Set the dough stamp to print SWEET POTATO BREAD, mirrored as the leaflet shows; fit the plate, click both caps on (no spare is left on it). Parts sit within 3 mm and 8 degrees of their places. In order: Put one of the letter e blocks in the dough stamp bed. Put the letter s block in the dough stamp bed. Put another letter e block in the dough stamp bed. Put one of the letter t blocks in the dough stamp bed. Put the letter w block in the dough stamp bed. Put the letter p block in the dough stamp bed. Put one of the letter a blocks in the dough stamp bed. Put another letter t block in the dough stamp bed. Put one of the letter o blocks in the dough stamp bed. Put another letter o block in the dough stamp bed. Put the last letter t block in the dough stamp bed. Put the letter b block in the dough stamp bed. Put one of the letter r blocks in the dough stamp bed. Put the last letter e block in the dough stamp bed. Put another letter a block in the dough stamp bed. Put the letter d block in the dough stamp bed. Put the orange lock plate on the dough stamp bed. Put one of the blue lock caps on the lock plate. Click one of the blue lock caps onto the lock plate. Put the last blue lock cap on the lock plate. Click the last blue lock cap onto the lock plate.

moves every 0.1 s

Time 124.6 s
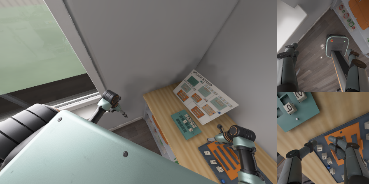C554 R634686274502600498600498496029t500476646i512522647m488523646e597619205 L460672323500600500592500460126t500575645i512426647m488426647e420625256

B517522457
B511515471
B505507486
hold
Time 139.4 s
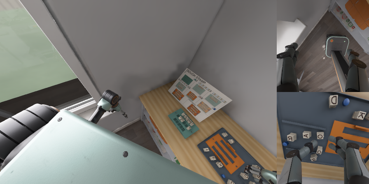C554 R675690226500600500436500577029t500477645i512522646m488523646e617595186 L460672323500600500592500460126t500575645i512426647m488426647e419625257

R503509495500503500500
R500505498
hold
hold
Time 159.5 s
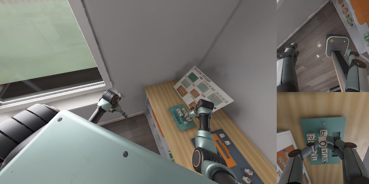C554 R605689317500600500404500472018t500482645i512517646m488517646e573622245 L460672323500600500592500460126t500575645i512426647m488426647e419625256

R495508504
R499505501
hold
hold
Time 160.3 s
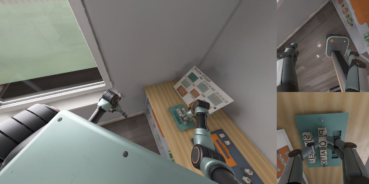C554 R604695319500600499404499472018t500482645i512517646m488517646e572620248 L460672323500600500592500460126t500575645i512426647m488426647e419625256

R500512499499501501500
R500511499i500493497
R501508499
R500505499
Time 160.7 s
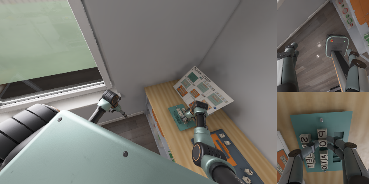C554 R604699319499600498404498473017t500482645i512517646m488517646e573619250 L460672323500600500592500460126t500575645i512426647m488426647e419625256

R500503498t500509497m500493498
R500501499i500492498
Rt500510497
hold
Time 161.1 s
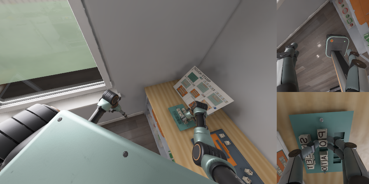C554 R604700319499600498404498473017t500483645i512517646m488517646e573619250 L460672323500600500592500460126t500575645i512426647m488426647e419625256

hold
Rt500507498i500494498m500494498
Rt500502499i500498499m500498499
Rt500499500i500501500m500501500
Rt500498500i500502500m500502500
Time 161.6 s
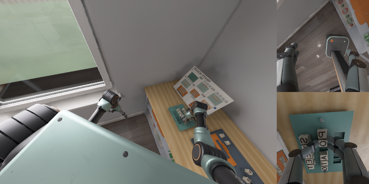C554 R604700319499600498404498473019t500482645i512518647m488518646e573619250 L460672323500600500592500460126t500575645i512426647m488426647e419625256

Rt500497500i500503500m500503500
Rt500497500i500504500m500504500
Rt500497500m500503500
hold
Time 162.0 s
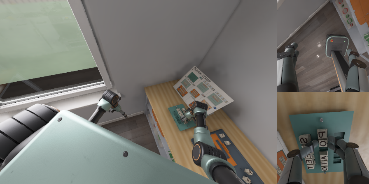C554 R604700319499600498404498473026t500478646i512521647m488522647e573619250 L460672323500600500592500460126t500575645i512426647m488426647e419625256

Rt500498500
R500492499
R500484497500501500500
R503474490501503500500
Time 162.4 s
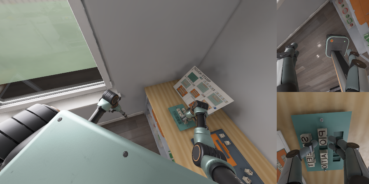C554 R604697319499600498404498474029t500477646i512522647m488522647e573620249 L460672323500600500592500460126t500575645i512426647m488426647e419625256

R506468481501505500500
R510473466500507499500
R514484454500509500500
R516493447500511500500
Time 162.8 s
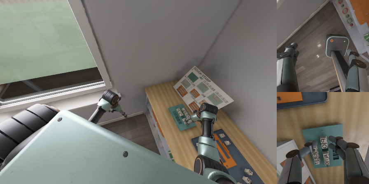C554 R608687307500600499401499483029t500477646i512522647m488522647e574625235 L460672323500600500592500460126t500575645i512426647m488426647e419625256

R517497446500511500500
R517500448500511500500
R517501449500511500500
R514502454500509500500
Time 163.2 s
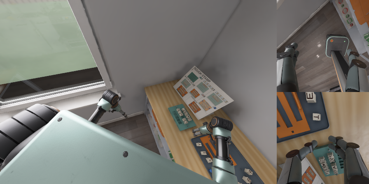C554 R615687285500600500400500500029t500477646i512522647m488522647e582626212 L460672323500600500592500460126t500575645i512426647m488426647e419625256

R511505461500507500500
R509509469500506500500
R507511478500504500500
R504510487500502500500
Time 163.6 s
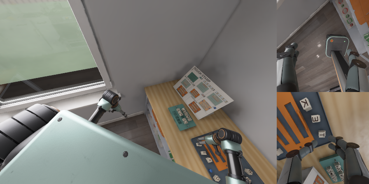C554 R618690272500600500400500508029t500477646i512522647m488522647e587623199 L460672323500600500592500460126t500575645i512426647m488426647e419625257

R501508494500501500500
R500505498
hold
hold
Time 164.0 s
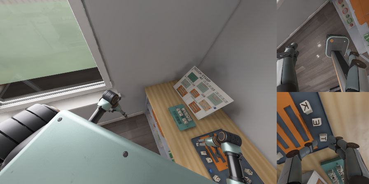C554 R619693270500600500400500509029t500477646i512522647m488522647e587623198 L460672323500600500592500460126t500575645i512426647m488426647e419625256

hold
R499499499
hold
R498499499
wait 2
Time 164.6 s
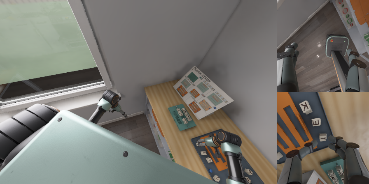C554 R619693270500600500400500509029t500477646i512522647m488522647e587623198 L460672323500600500592500460126t500575645i512426647m488426647e419625256

hold
R500503500
R500508501
R500513502500501500500
R500516501
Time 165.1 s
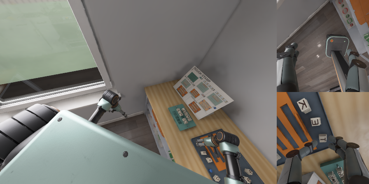C554 R619695271500600500400500509029t500477646i512522647m488522647e585624200 L460672323500600500592500460126t500575645i512426647m488426647e419625256

R499515500
R499511499
R500507499
R500504499
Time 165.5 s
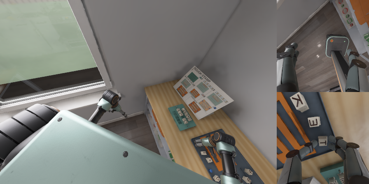C554 R619701271500600500400500510029t500477646i512522647m488522647e584625202 L460672323500600500592500460126t500575645i512426647m488426647e419625256

R499502499
hold
hold
hold
Rt500505500i500495500m500495500
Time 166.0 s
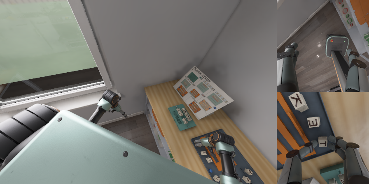C554 R619702271500600500400500510029t500477646i512522647m488522647e584625202 L460672323500600500592500460126t500575645i512426647m488426647e419625256

hold
Rt500505500i500495500m500495500
Rt500503499i500497499m500498499
Rt500508497i500494498m500494498
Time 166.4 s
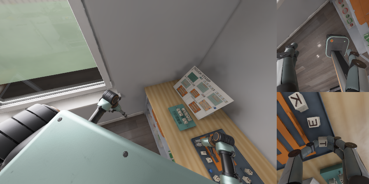C554 R619702271500600500400500510020t500481645i512518647m488518646e584625202 L460672323500600500592500460126t500575645i512426647m488426647e419625256

Rt500512495i500491497m500491497
R500495499
R500488499t500511496i500491497m500491497
R499477502500505500500
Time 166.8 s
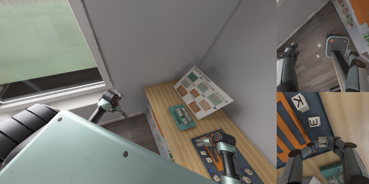C554 R619699271500600500401500510017t500483645i512517646m488517646e584624201 L460672323500600500592500460126t500575645i512426647m488426647e419625256

R497467506500515500500
R495467515500527500500
R491476526500538500500
R488486534500545500500
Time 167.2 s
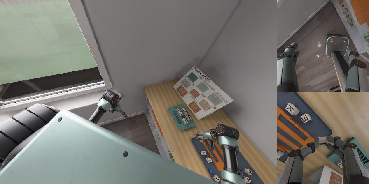C554 R616688279500600500414500551017t500483645i512517646m488517646e585625205 L460672323500600500592500460126t500575645i512426647m488426647e419625257

R488493533500546500500
R489496532500547500500
R490498530500546500500
R490499529500546500500
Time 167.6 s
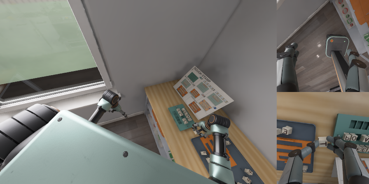C554 R612686293500600500466500594017t500483645i512517646m488517646e579627219 L460672323500600500592500460126t500575645i512426647m488426647e419625256

R490499528500547500500
R490499528500546500500
R490499529501547500500
R490499530501547500500
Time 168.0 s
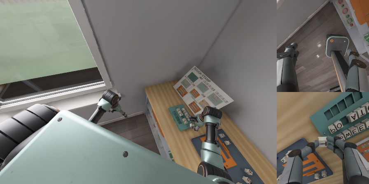C554 R608687305500600500532500595017t500483645i512517646m488517646e575626231 L460672323500600500592500460126t500575645i512426647m488426647e419625256

R490499531500547500500
R490500531500546500500
R489502532500545499500
R489505530501540499500
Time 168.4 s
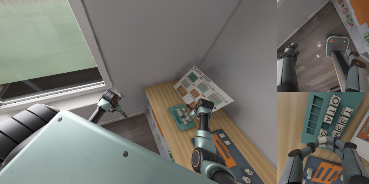C554 R604688319500600500583500555017t500483645i512517646m488517646e572622245 L460672323500600500592500460126t500575645i512426647m488426647e419625256

R491507525501532500500
R494509516500522500500
R497509508500514500500
R499506502501507500500
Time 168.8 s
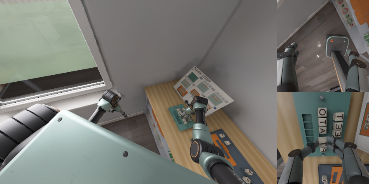C554 R602691325500600499595500530017t500483645i512517646m488517646e572618253 L460672323500600500592500460126t500575645i512426647m488426647e419625256

R500502500501503500500
hold
hold
hold
R499504498501499500500
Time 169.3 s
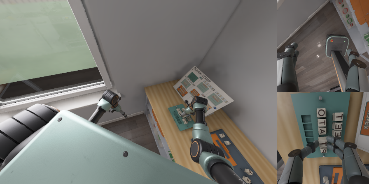C554 R602692325500600500596500528017t500483645i512517646m488517646e572618253 L460672323500600500592500460126t500575645i512426647m488426647e419625256

R499509498501499499500
R499513498501499499500
R499512500502500499500t500509497
R500512499
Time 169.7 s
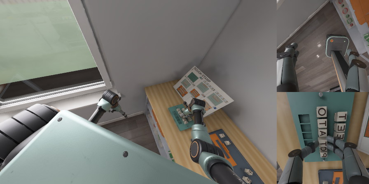C554 R602698325502600502596498528017t500483645i512517646m488517646e571618253 L460672323500600500592500460126t500575645i512426647m488426647e419625256

R500509499
R500506499
R500503499
R500501499
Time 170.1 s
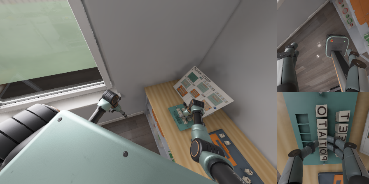C554 R602700325502600502596498528017t500482645i512517646m488517646e572617254 L460672323500600500592500460126t500575645i512426647m488426647e419625256

Rm500493498
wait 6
Rt500505499i500496499m500496499
Rt500499500i500499500m500499500
Rt500498500i500502500m500502500
Rt500497500i500503500m500503500
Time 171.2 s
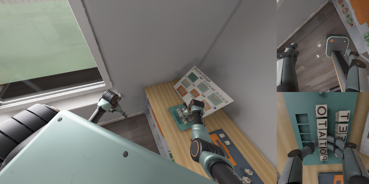C554 R602700325502600502596498528021t500480645i512518647m488518646e572617254 L460672323500600500592500460126t500575645i512426647m488426647e419625256

Rt500497500i500504500m500504500
hold
Rt500498500
hold
R500495499t500499500i500501500m500501500
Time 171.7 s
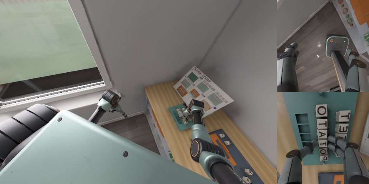C554 R602700325502600502596498528027t500478645i512522647m488521646e572617254 L460672323500600500592500460126t500575645i512426647m488426647e419625256

R500488499t500499500
R503479495500501500500
R508470488500504500500
R516469478500507500500
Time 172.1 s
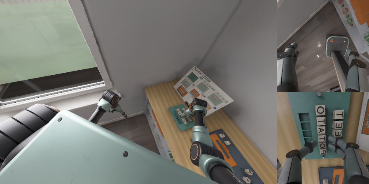C554 R603692323502600503597498526028t500477645i512522647m488522646e571620249 L460672323500600500592500460126t500575645i512426647m488426647e419625256

R524478466499510501500
R530489458499511501500
R532496456500512500500
R532499456500513500500
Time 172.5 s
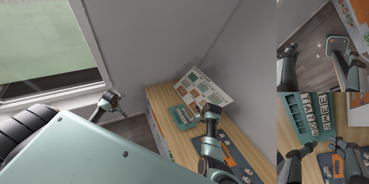C554 R614687308502600502599498511028t500477645i512522647m488522646e578624235 L460672323500600500592500460126t500575645i512426647m488426647e419625256

R532499456499514501500
R531499457499515501500
R531499457500515500500
R531500456500516500500
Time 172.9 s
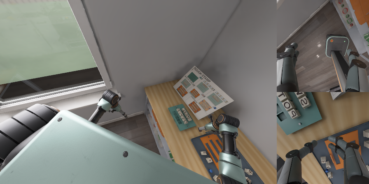C554 R627686290501600501599499489028t500477645i512522647m488522646e589623219 L460672323500600500592500460126t500575645i512426647m488426647e419625256

R532499455500516500500
R531499456500516500500
R531499456500516501500
R532499456499516501500
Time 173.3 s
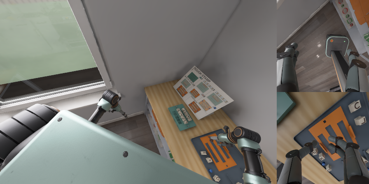C554 R641687271501600501594499466028t500477645i512522647m488522646e601616203 L460672323500600500592500460126t500575645i512426647m488426647e419625256

R531499457500516500500
R531499457500516500500
R531499457500515500500
R532499456500515500500
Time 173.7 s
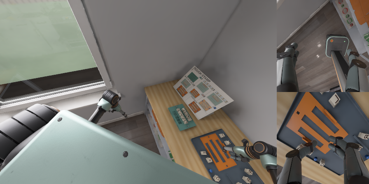C554 R654687253501600500584499445028t500477645i512522647m488522646e610605190 L460672323500600500592500460126t500575645i512426647m488426647e419625256

R530499457500514500500
R531499456500514500500
R530499457500513500500
R528500460500511500500
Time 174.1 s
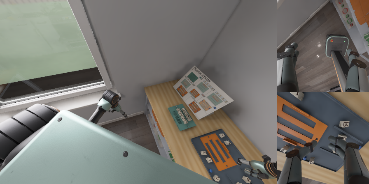C554 R667687235500600500571500430028t500477645i512522647m488522646e616595184 L460672323500600500592500460126t500575645i512426647m488426647e419625257

R524502464500509500500
R519506471500507500500
R515509478500506500500
R509511486500504500500
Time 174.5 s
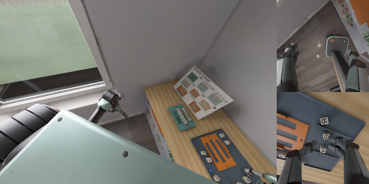C554 R676689222500600500563501422028t500477645i512522647m488522646e617593184 L460672324500600500592500460126t500575645i512426647m488426647e419625257

R504510492
R500506497499501499500
hold
R499499500
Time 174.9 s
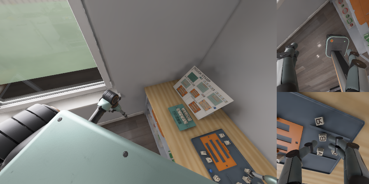C554 R677693220500600500561500420028t500477645i512522647m488522646e616596187 L460672323500600500592500460126t500575645i512426647m488426647e419625257

hold
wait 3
R498498500
hold
R498498500
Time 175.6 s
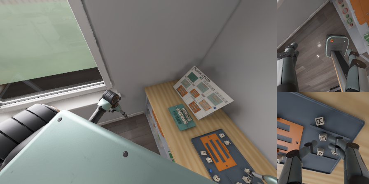C554 R677693220500600500561500420028t500477645i512522647m488522646e616596186 L460672323500600500592500460126t500575645i512426647m488426647e419625257

hold
hold
R499503499
R499508499501500500500
R498513499
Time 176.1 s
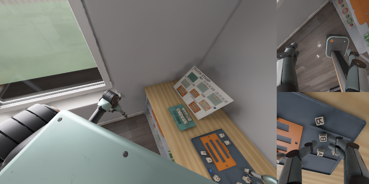C554 R677694220500600500561500420028t500477645i512522647m488522646e616597188 L460672323500600500592500460126t500575645i512426647m488426647e419625257

R498515498
R498514499
R499511500
R499508500
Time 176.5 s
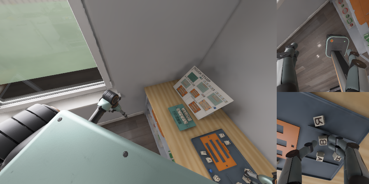C554 R677701220500600501561501420028t500477645i512522647m488522646e614601193 L460672323500600500592500460126t500575645i512426647m488426647e419625257

R499504499
hold
hold
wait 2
Rt500504500i500496500m500496500
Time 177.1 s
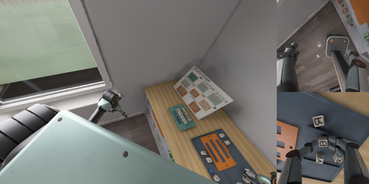C554 R677702220500600500561500421028t500477645i512522647m488522646e614602194 L460672323500600500592500460126t500575645i512426647m488426647e419625257

R499499500i500495500
Rt500505500i500495500m500496500
Rt500502499i500498499
Rt500509497i500493498m500493498
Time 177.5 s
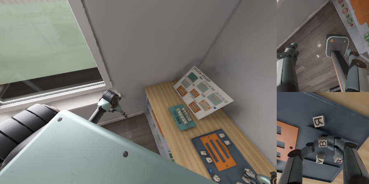C554 R677702220500600500561500421020t500481645i512518647m488518646e614602194 L460672323500600500592500460126t500575645i512426647m488426647e419625257

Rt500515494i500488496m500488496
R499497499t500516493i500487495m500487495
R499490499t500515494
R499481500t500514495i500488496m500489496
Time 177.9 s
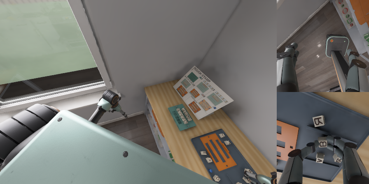C554 R677701220500600500561500420016t500483644i512517646m488517646e614601192 L460672323500600500592500460126t500575645i512426647m488426647e419625256

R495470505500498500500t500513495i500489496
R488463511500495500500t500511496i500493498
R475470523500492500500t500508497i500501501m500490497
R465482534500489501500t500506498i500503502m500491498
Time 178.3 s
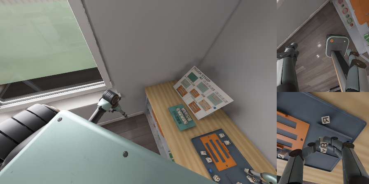C554 R672689225501600500566500425011t500486644i512509644m488518646e617592182 L460672324500600500592500460126t500575645i512426647m488426647e419625257

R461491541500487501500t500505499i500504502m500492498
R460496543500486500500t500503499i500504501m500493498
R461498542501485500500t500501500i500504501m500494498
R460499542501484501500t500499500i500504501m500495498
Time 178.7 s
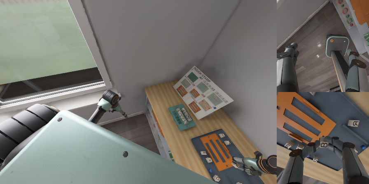C554 R656686243500600500580500439013t500485644i512512645m488519647e613598183 L460672323500600500592500460126t500575645i512426647m488426647e419625256

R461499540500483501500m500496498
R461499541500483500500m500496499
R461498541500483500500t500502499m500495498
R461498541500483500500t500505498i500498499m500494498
